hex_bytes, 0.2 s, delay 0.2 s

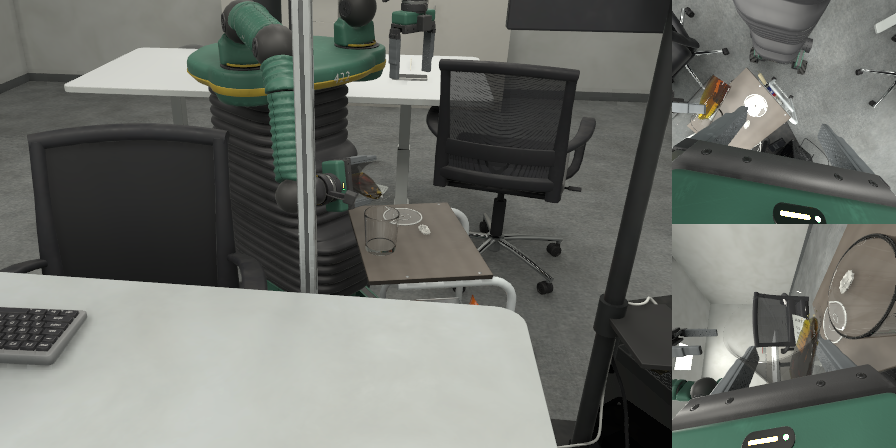R 85 569 1394, 66 15 74, 10 96 -28, 81. L 189 364 1606, 0 100 0, 74 0 68, 110. Base. Camera 1390, 0 44 90, 100 0 0

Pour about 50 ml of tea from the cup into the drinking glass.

8127F27FB82B7FF85A48E80080080080080080000A800800800
